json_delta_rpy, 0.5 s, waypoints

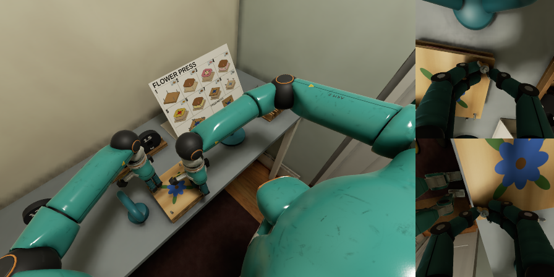R 377 84 866, 0 0 -100, 100 -1 0, 13, tips 0 -16 146, 12 14 147, -12 15 147. L 488 216 865, 0 0 -100, 97 26 0, 13, tips 0 16 145, 12 -15 147, -12 -14 147. Base. Camera 99 184 1483, 55 -30 -78, -56 -83 -7

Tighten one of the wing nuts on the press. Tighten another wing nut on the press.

{"right": {"position": {"x": 5.7, "y": -3.4, "z": 0.1}, "rotation": {"roll": -0.1, "pitch": 0.1, "yaw": -66.1}, "grip": 0.09, "thumb": {"thumb_x": 0.0, "thumb_y": 1.5, "thumb_z": -0.3}, "index": {"index_x": 0.0, "index_y": 0.2, "index_z": -0.1}, "middle": {"middle_x": 0.0, "middle_y": -1.1, "middle_z": -1.0}}, "left": {"position": {"x": -5.7, "y": 2.8, "z": 0.0}, "rotation": {"roll": 0.2, "pitch": 0.5, "yaw": -66.1}, "grip": 0.09, "thumb": {"thumb_x": 0.0, "thumb_y": -0.7, "thumb_z": -0.2}, "index": {"index_x": 0.0, "index_y": 2.0, "index_z": -1.0}, "middle": {"middle_x": 0.0, "middle_y": -0.6, "middle_z": -0.7}}, "base": {"forward": 0.1, "left": 0.0, "turn_left": 0.0}}
